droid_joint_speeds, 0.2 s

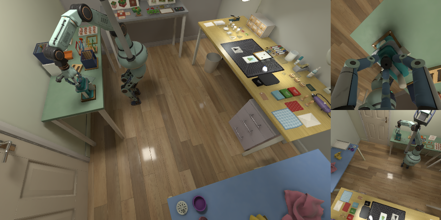R joints -63 39 66 -9 71 126, 280 541 998, 0 0 -100, 48 -88 0, 37, tips 0 -26 147, 23 13 146, -23 13 146. Torso joints 238. Base. Camera -257 1324 1760, -9 -50 -86, -99 16 1

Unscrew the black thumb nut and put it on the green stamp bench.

[-0.01, -0.03, 0.05, -0.02, -0.05, 2.14, 0.74, 0.000, 0.000, 0.000, 0.000, 0.000, 0.000, 0.000, 0.000, 0.000, 0.000, 0.000, 0.000, 0.00]
